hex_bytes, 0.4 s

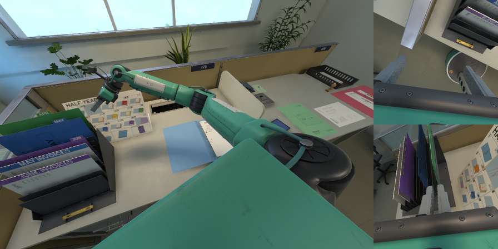R -430 397 430, -71 56 -42, -37 21 90, 8. L -681 286 -23, 0 100 0, 83 0 56, 110. Base. Head -34 50. Camera 719, 0 77 64, 100 0 0

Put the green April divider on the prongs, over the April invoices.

83880188C800800800EAB800800800800800800000800800800800800
